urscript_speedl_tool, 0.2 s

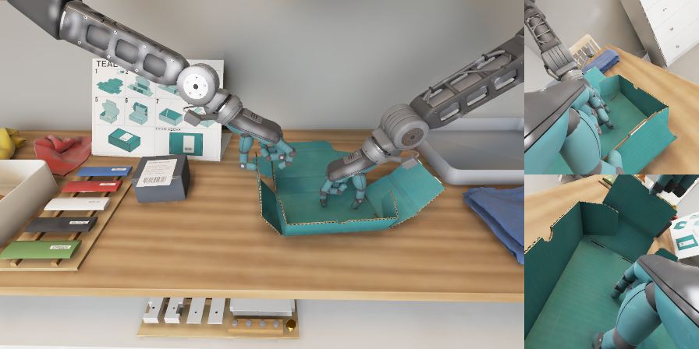R 179 454 554, -1 100 -1, -99 -1 11, 36, tips 17 12 124, 15 82 126, 6 44 75, -10 40 66. L 8 344 531, 15 99 -3, -98 15 13, 27, tips 15 -18 106, 16 -77 108, 6 -44 75, -10 -40 66. Base. Camera 471, -1 55 83, 100 1 0

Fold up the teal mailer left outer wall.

speedl(in_tool([0.000, 0.000, 0.000, 0.00, 0.00, 0.00]), a=5) # right
rq_move(202) # right
set_thumb([0.000, 0.000, 0.000]) # right
set_index([0.000, 0.000, 0.000]) # right
set_middle([0.000, 0.000, 0.000]) # right
set_ring([0.000, 0.000, 0.000]) # right
speedl(in_tool([-0.037, -0.141, 0.010, 0.03, -0.07, -0.30]), a=5) # left
rq_move(182) # left
set_thumb([0.004, 0.007, 0.001]) # left
set_index([0.000, 0.000, 0.000]) # left
set_middle([0.000, 0.000, 0.000]) # left
set_ring([0.000, 0.000, 0.000]) # left
set_base([0.000, 0.000, 0.00])
